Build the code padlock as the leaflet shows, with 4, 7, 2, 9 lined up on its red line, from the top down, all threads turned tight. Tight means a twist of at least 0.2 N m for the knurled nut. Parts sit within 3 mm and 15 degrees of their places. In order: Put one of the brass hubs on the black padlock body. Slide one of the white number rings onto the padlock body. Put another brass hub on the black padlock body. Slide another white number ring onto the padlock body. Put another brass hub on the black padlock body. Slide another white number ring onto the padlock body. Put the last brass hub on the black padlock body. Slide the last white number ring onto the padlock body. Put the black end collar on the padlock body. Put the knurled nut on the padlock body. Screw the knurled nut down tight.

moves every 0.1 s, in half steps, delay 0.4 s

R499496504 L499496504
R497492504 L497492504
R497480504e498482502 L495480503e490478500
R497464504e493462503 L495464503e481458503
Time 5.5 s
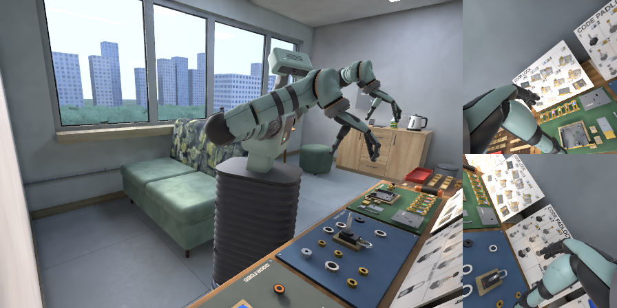C515 R580533401500600500591500459080t513490603i518589604m503590605e492521411 L644516478500600500409500541081t513510603i518411604m503410605e638472562

R495452505498500498500e493450503 L495450505498500498500e479448503
R495444505e496446501 L495446505e482450501
R497446504e498444502 L499448504e484452499
R500456502e498448502 L502458502e488458498
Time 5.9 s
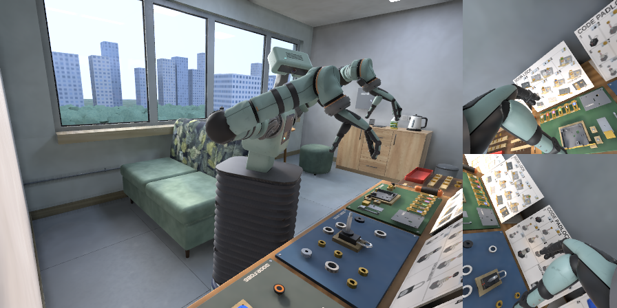C515 R580529401500600500591500459080t513490603i518589604m503590605e491516411 L644512478500600500409500541081t513510603i518411604m503410605e635467563

R502458502e498450502 L502460502e490460498
R502458502e498450502 L502458502e490460498
R500460502e498454502 L499460504e492460499
R497456504e498452502 L499458504e492458499
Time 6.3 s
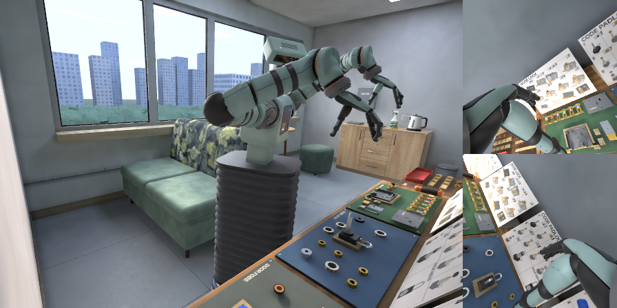C515 R579519402501600500591499459080t513490603i518589604m503590605e490505412 L643501479501600500409501541081t513510603i518411604m503410605e632456563

R499452504500500500500e498448502 L499454504500500500500e490456498
R499456504e500450500 L499458504e492460497
R500464502e498456502 L502466502e496464497
R502476502e498466502 L502478502e499470496
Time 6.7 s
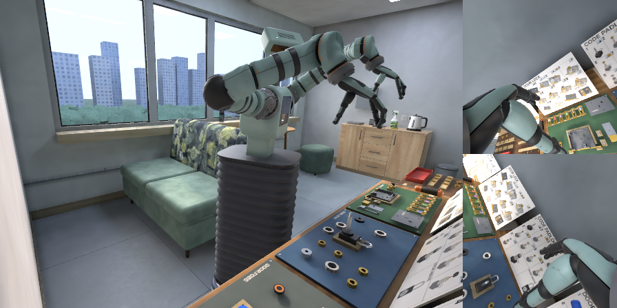C515 R579510401501600500591499459080t513490603i518589604m503590605e490494412 L643492479501600500409501541081t513510603i518411604m503410605e630447564

Re500486500 Le501486496
L500498502
R500496502500500500500
hold
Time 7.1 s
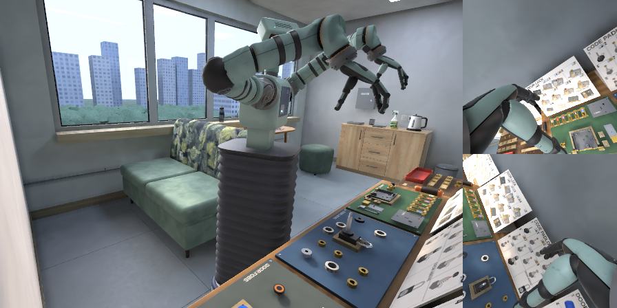C515 R580503401500600500591500459080t513490603i518589604m503590605e489486412 L644485478501600500409501541081t513510603i518411604m503410605e628440564

R497494504
hold
B500498496
B500495488
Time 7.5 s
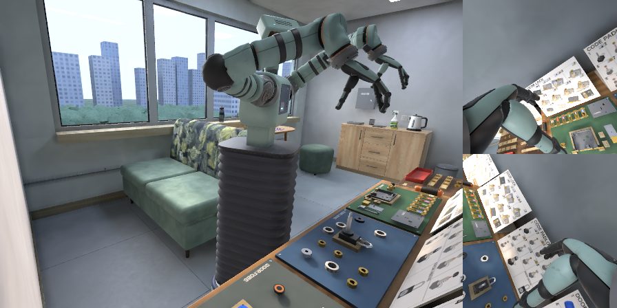C515 R580503401500600500591500459080t513490603i518589604m503590605e489484412 L644485478501600500409501541081t513510603i518411604m503410605e629439563

B501492479
B501488471
B501484463
B501481456
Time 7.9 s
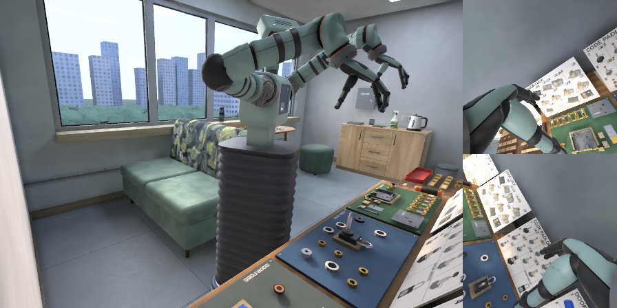C515 R579502401500600500591500458080t513490603i518589604m503590605e488484412 L643485477501600500409501542081t513510603i518411604m503410605e629439563

B502479449
B502476442
B501473436
B501471431
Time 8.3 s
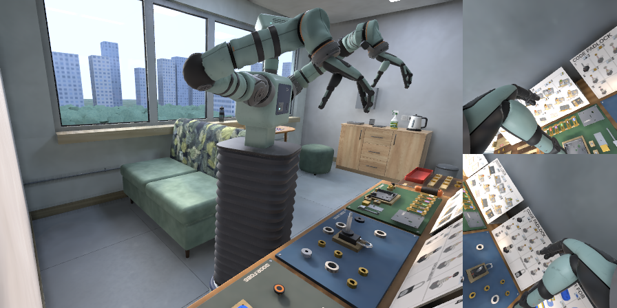C515 R563502392500600500586500449080t513490603i518589604m503590605e476484412 L635485462501600500414501550081t513510603i518411604m503410605e629439550

L495496503500500500500 B501470427
B501468424
B501467421
B501466419
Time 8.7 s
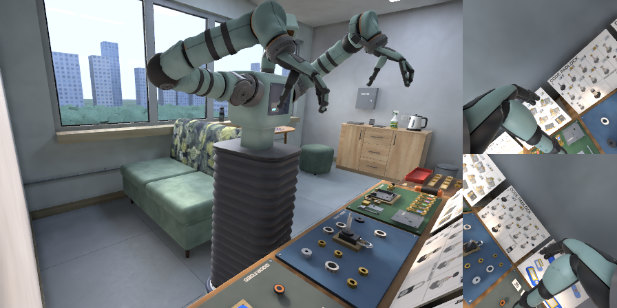C515 R527502379500600500574500432080t513490603i518589604m503590605e444484418 L612485432501600500426501567081t513510603i518411604m503410605e624439518

L501496506 B501466419
B501466419
B501467420
B501468423
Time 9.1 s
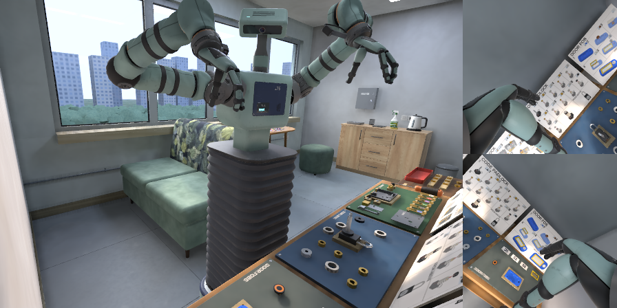C515 R489502374500600500558500418080t513490603i518589604m503590605e420484428 L583485408501600500442500581081t513510603i518411604m503410605e615439494

B501469425
B501470429
B502472434
B502475439
